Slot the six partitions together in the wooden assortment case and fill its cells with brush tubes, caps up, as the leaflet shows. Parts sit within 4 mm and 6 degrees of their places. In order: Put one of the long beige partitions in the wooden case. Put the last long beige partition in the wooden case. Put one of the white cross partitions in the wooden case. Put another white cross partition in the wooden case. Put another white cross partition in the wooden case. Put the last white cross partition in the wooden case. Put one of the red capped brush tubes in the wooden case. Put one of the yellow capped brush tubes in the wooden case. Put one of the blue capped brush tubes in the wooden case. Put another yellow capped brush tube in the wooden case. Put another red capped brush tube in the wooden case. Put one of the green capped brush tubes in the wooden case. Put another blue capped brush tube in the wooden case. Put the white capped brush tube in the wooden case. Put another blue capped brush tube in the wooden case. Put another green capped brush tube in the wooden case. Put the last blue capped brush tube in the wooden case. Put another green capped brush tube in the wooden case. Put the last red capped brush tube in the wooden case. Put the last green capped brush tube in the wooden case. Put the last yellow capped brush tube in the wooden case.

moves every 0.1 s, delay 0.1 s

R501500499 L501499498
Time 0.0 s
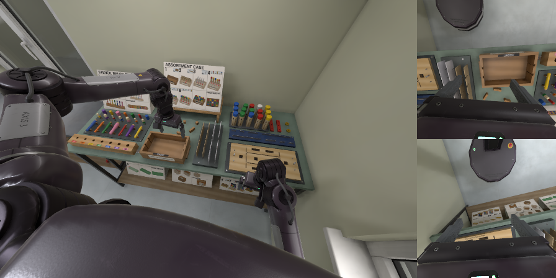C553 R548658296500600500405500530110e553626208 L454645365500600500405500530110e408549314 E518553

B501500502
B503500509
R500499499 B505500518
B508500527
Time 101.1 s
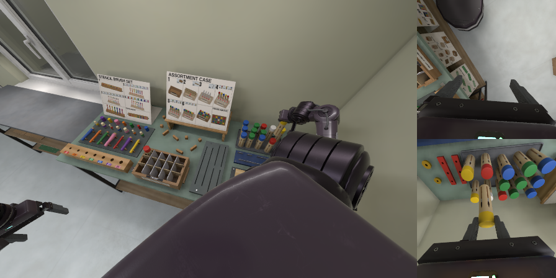C554 R597644384514582555403500525035e584611273 L361645261500600500425500434110e380548195 E459554

R444498498500494500500
R444500498500493500500
R444499497500492501500e491505506
R444499496500492501500
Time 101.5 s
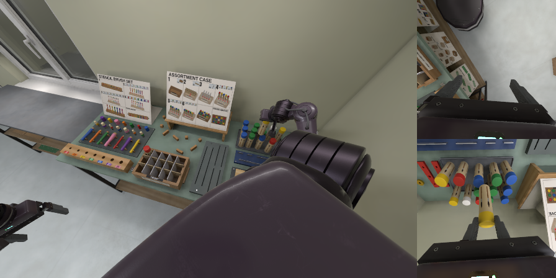C554 R572643383509582556401500516035e580615274 L361645261500600500425500434110e381548195 E459554

R445500495500492500500
R445500495500492500500
R445499495500492501500
R445499494500492501500
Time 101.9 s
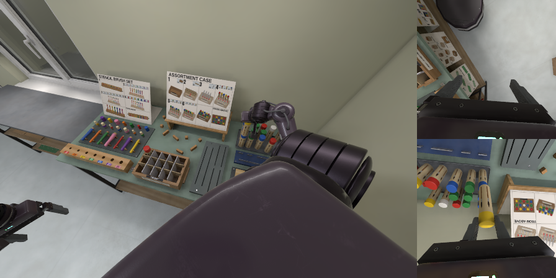C554 R550643381504583556400501506035e576617276 L361645261500600500425500434110e381548194 E459554

R445499493500491500500
R445499492500491500500
R446499492500492501500
R446500491500492501500
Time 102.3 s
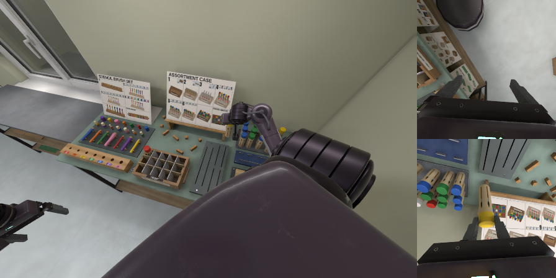C554 R522643378495583556400500491035e570619282 L362645260500600500425500434110e381548194 E459554

R446500491500492500500
R446500490500492500500
R446499489500492501500
R446499489501492501500
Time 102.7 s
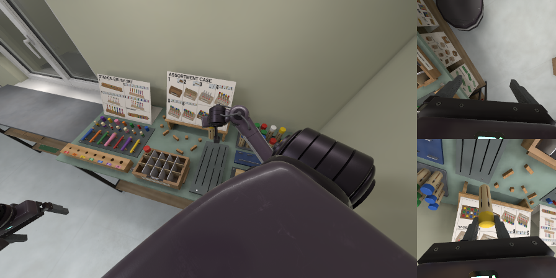C554 R501643375490583555402500481035e566619288 L362645260500600500425500434110e381548194 E459554

R446499488501492501500
R447500487500492501500
R447500487500491501500e473496525
R447499487500491500500e470495526
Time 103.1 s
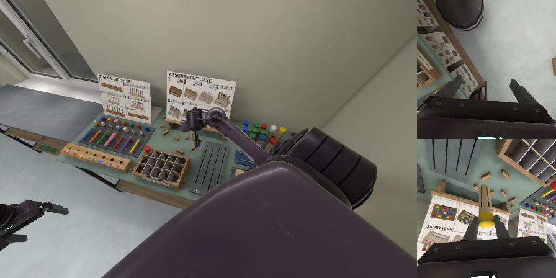C554 R476643369483582554405500470035e559618299 L362645260500600500425500434110e381548194 E459554

R447499486500492500500
R447499485500492501500
R448499484500492501500
R448499484500493501500
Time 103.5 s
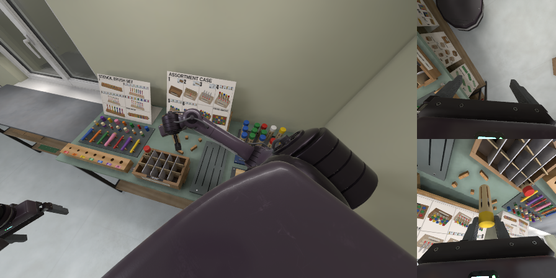C554 R453644363477582552409501458035e547615308 L362645260500600500425500434110e381548194 E459554

R449499484500495501500
R456499487500497501500
R465499490500498500500
R478499493
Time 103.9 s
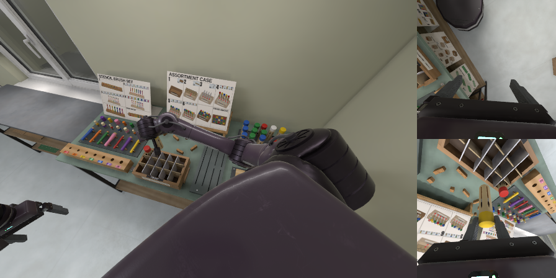C554 R430644357473582550413500451035e532611314 L362645260500600500425500434110e382548194 E459554

R490499495
R498499498
R501499499
hold
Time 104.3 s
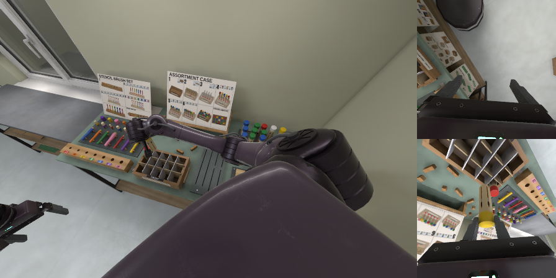C554 R423644355472582549413500450035e526610314 L362645260500600500425500434110e382548194 E459554

hold
hold
hold
R503499501
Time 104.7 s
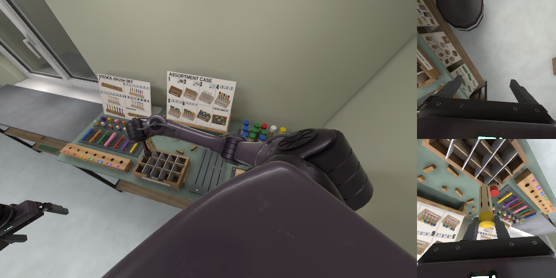C554 R423644355472582549413500450035e526610314 L362645260500600500425500434110e382548194 E459554

hold
hold
hold
R503507500499500501500
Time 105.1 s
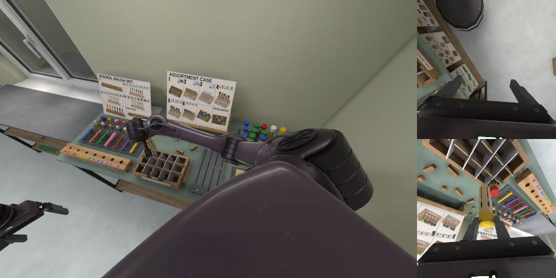C554 R424644355472582549413500450035e526610314 L362645260500600500425500434110e381548194 E459554

R503517500
R503530500e505493510
R503539500
R502546501500499501500
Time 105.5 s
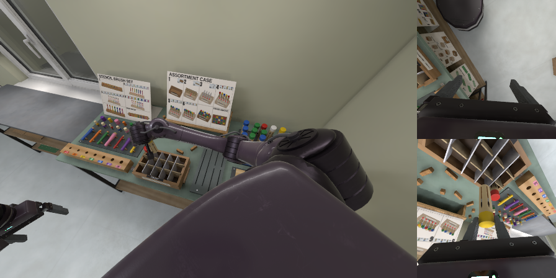C554 R424654355472583549413500451035e528608317 L362645260500600500425500434110e381548194 E459554

R502549500
R502543500
R501533499
R501520498
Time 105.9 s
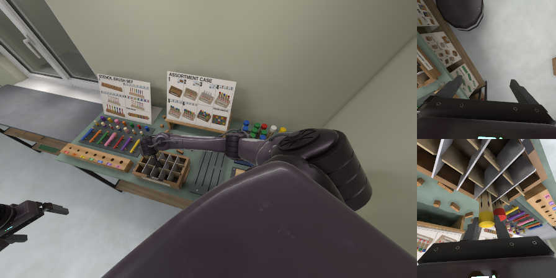C554 R424674356471582549414499450035e527608317 L362645260500600500425500434110e381548194 E459554

R502510499
R502504500
hold
hold
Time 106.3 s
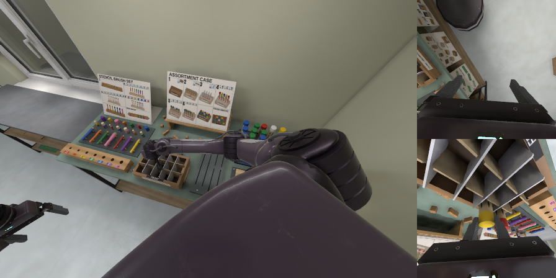C554 R424679356471582549414499450035e527608317 L362645260500600500425500434110e381548194 E459554

hold
R501500499500500500510
R502500499500500500507
hold
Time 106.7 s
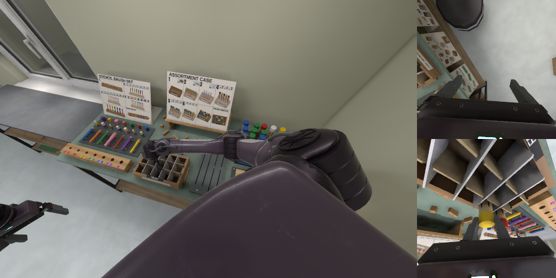C554 R424679356471582549414499450035e527608317 L362645260500600500425500434110e381548194 E459554

hold
R501499500
hold
hold
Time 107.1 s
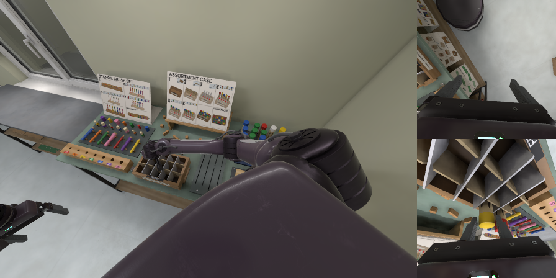C554 R424679355471582549414499450042e527608317 L362645260500600500425500434110e381548194 E459554

hold
R501491500
R501481500
R503468500e503497505
R506458501
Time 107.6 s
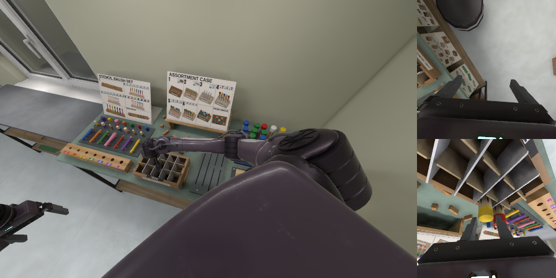C554 R425671355471582548414499450042e529607318 L362645260500600500425500434110e382548194 E459554

R511452505
R519452507
R529456511
R536462514
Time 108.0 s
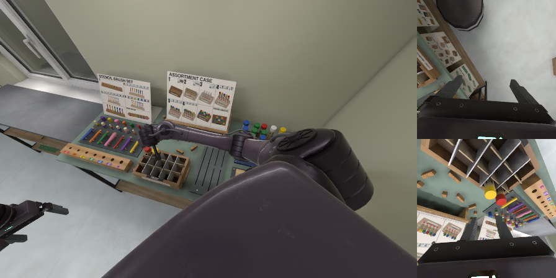C554 R432651358470582548414499449042e535610316 L362645260500600500425500434110e382548194 E459554

R542470517500501500500
R546476518
R550482519500503499500
R551487520500506499500e510509484
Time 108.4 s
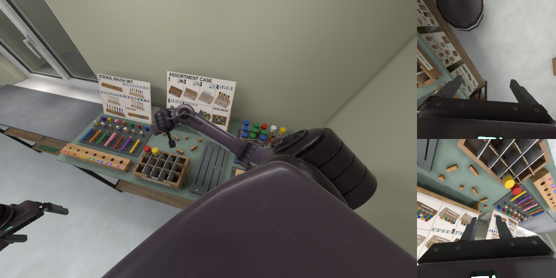C554 R451639366471582549413499451042e543616308 L362645260500600500425500434110e381548194 E459554

R551490520500508500500e509507486
R552493520500509500500e508507485
R553496520500510499500e507505486
R552497520500510499500e507503489
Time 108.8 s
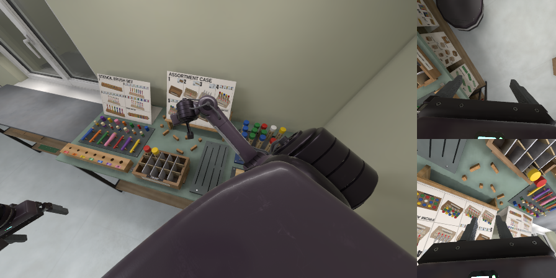C554 R470636374477582552408499461042e547619302 L362645260500600500425500434110e381548194 E459554

R553498520500509499500e509502492
R553499519500509500500e510500495
R552500519500510500500e511499497
R552500520500510499500e512498499
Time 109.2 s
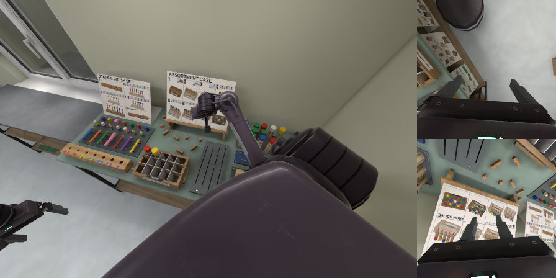C554 R496636385486582555403499476042e552620296 L362645260500600500425500434110e381548194 E459554

R552500520500509499500e514496502
R552501519500509500500e518495503
R552502519500510500500e522493504
R552505519500510500500
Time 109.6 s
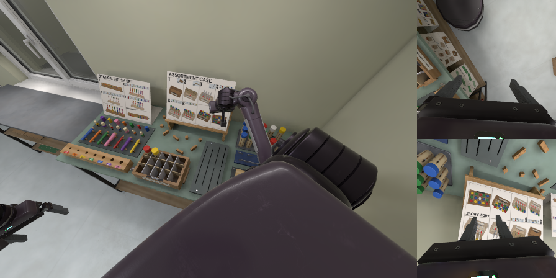C554 R519637394494583556400500490042e559619296 L362645260500600500425500434110e381548194 E459554

R551507519500508500500
R550510518500506499500
R548513518
R547517517501502500500
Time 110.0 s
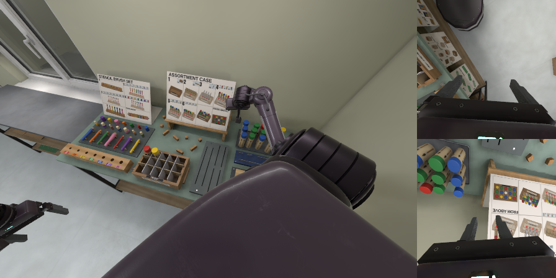C554 R538641402500583556400500499042e568616297 L362645260500600500425500434110e381548194 E459554

R544523515
R540529514
R533537512
R525542509
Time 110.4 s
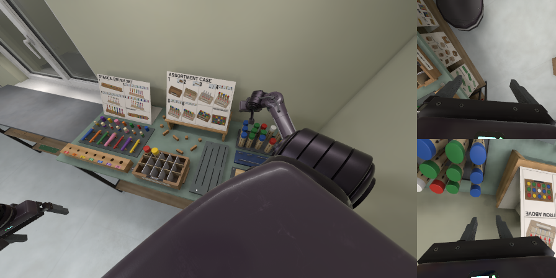C554 R558655410500582557400500501042e581609296 L361645260500600500425500434110e380548194 E459554

R516540504
R508533501
R502522499
R499511498
